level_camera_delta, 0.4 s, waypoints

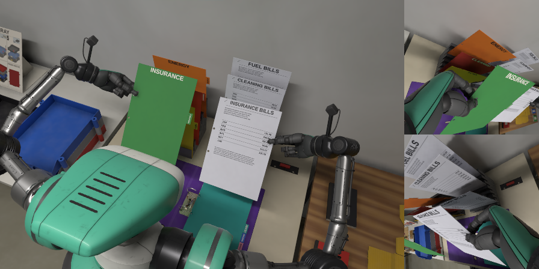R 240 775 597, -96 25 13, 28 72 63, 0, tips 15 42 124, 20 53 125, 8 53 124, -10 41 57, -20 37 55. L -208 738 768, 81 28 -51, -27 -59 -76, 0, tips 15 -43 123, 21 -53 125, 7 -52 124, -9 -40 62, -20 -37 56. Base. Camera 1137, 2 78 62, 100 -2 0

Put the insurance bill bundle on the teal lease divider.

R484659438447491521501t504531485i500486493m496486492r500500499l501500500 L492649425454512517500t504472485i499515493m498513492r500500500l501500500 B500500500
